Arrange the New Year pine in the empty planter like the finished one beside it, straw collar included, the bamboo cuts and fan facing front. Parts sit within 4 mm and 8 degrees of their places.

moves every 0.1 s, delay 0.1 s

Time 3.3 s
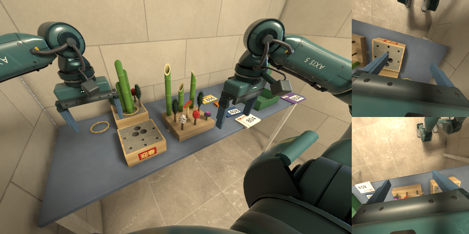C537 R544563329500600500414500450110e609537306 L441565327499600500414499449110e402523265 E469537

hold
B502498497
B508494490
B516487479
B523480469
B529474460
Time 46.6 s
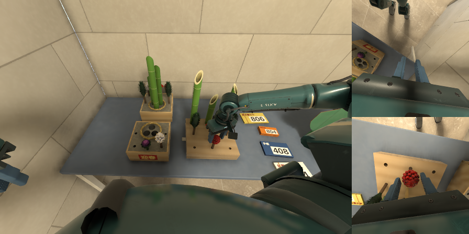C546 R546629338501600500406501466052e608542308 L411577274500600500407500463024e366533215 E478546

R500506500
hold
hold
R500500500500500500497
R500500500500500500496
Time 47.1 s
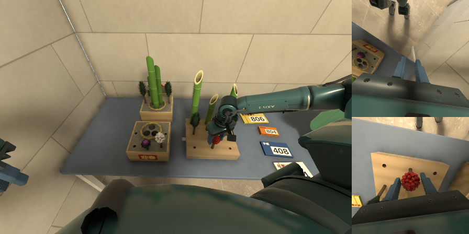C546 R546632338501600500406501466050e607543309 L411577274500600500407500463024e366533215 E478546

R500500500500500500497
hold
R500500500500500500497
hold
R500500500500500500497
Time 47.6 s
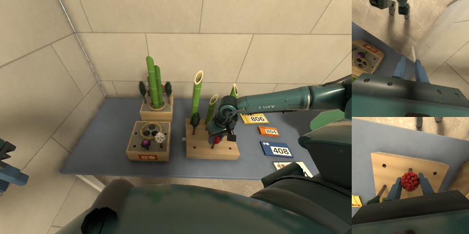C546 R546632338501600500406501466043e607543309 L411577274500600500407500463024e366533215 E478546

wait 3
R500490500
R500479500
R500470500
R497468500e505490496
R482474503e491491511
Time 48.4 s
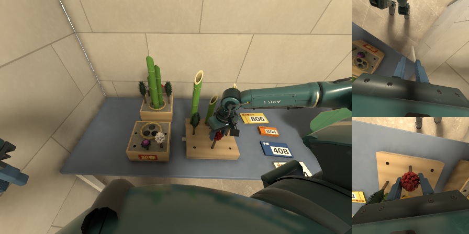C546 R546622338500600500406500466043e609542307 L411577274500600500407500463024e366533215 E478546

R465482506e477493524
R455485508e468494531
R452486508e463493531
R451486508
R450486508
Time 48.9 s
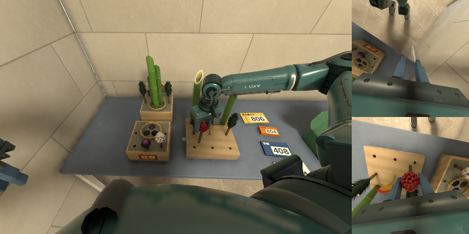C546 R526612342501600500406501466043e597537318 L411576274500600500407500463024e366533215 E478546

R450487507
R451488507
R451490506
R450491505500501500500
R448493504e450497511
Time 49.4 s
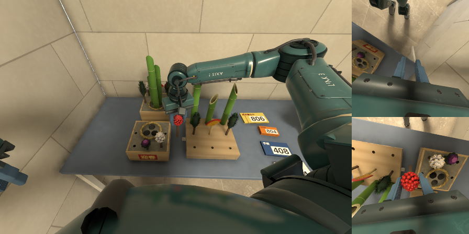C546 R499605345501600500406500466043e573535330 L411576274500600500407500463024e366533215 E478546

R448495502e451496507
R448498500
R449500496
R450502492
R451504488
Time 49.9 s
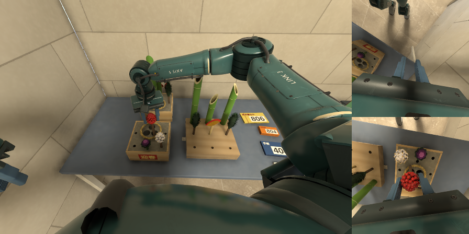C546 R471604345501600499406500467043e546534334 L411576274500600500407500463024e366533215 E478546

R455506484
R461506482501501501500
R472507484
R483507488500500501500
R492505494
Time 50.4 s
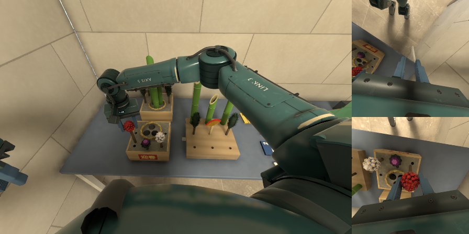C546 R450607337500600500405500467043e525538330 L411576274500600500407500463024e366533215 E478546

hold
hold
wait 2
R500505500
R499510500501500500500
R499512500
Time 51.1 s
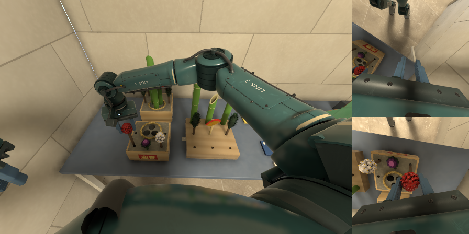C546 R449609336500600500405500467043e523539329 L411576274500600500407500463024e366533215 E478546

R500511500
R500513500
R500516500
R500519500
R500521500
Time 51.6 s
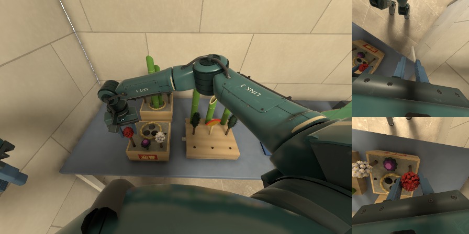C546 R449616336500600501406500467043e522543329 L411576274500600500407500463024e366533215 E478546

R500517500
R500512500
R500505500
R500502500500500500496
R500502500500500500508
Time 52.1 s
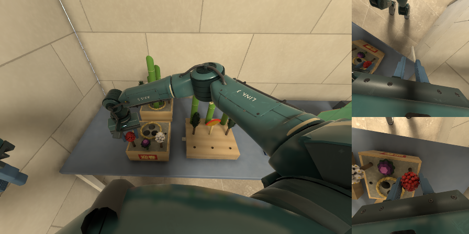C546 R449623336500600501405500467043e521547328 L411576274500600500407500463024e366533215 E478546

hold
hold
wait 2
R500502499500500500510
hold
R500500500
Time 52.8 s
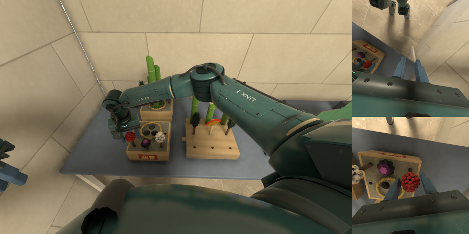C546 R449624336500600501405500467053e521547328 L411576274500600500407500463024e366533215 E478546

hold
R500493500500500500516
R500483500
R501472501
R503464501
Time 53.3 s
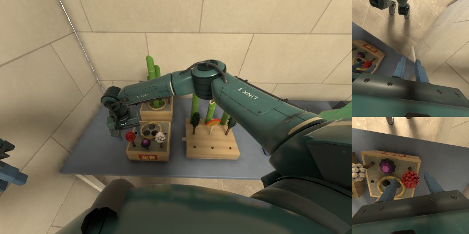C546 R449619336500600501406500467069e521545328 L411576274500600500407500463024e366533215 E478546

R513466503499504500500e515477506 Le500500500
R528474506499512500500
R539483508500517499497
R542489509500519499500
R542492510499519500497
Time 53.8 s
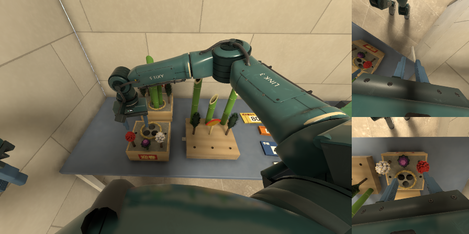C546 R461604339500600501401500485066e533535332 L411576274500600500407500463024e366533215 E478546

R543493510499519500500
R543494510500519500497
R544494510500519500500
R543494510499519500497
R543494510499519499500
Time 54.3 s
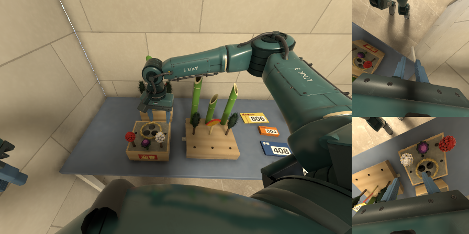C546 R485601344499600501402499521057e556532334 L411576274500600500407500463024e366533215 E478546

R543495510500519499497
R543494510500519499500e537494490
R543494510500519500497
R543494509500519500500
R544496510499519500497
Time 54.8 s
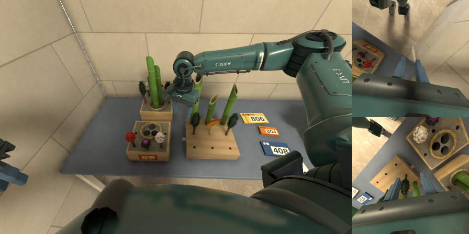C546 R508598349500600501416500554051e577530329 L411577274500600500407500463024e366533215 E478546

R543497510499519500500
R543499510500519499497
R543502511500519499500
R541506511500519500497
R540512512500519500500e522503483
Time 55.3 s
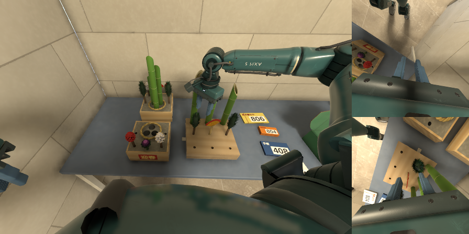C546 R532597355500600500440500580042e595532319 L411577274500600500407500463024e366533215 E478546

R536519511500518500497
R529525510500517500500
R519526507500514499497
R509522504500508499500
R503514502500503500497
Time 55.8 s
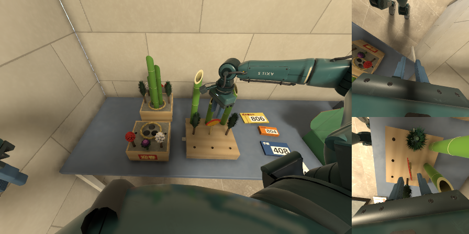C546 R547609359500600500467500594036e603535313 L411576274500600500407500463024e366533215 E478546

R501506500
R500501500500500500497
hold
hold
hold
R499509499500501500500
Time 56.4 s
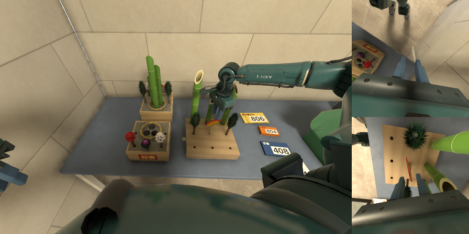C546 R547611360500600500468501595030e603536313 L411576274500600500407500463024e366533215 E478546

R498519498500502500497
R499528498
R500531499501500501497
R500529500
R500524500500500500497
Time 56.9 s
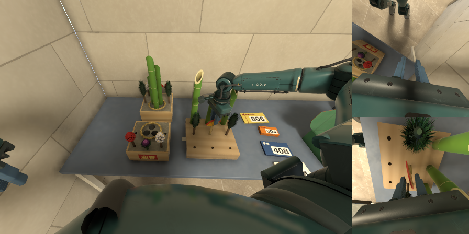C546 R547622359500600500469500595024e601539315 L411576274500600500407500463024e366533215 E478546

R500518500
R500514500
R500507500
hold
hold
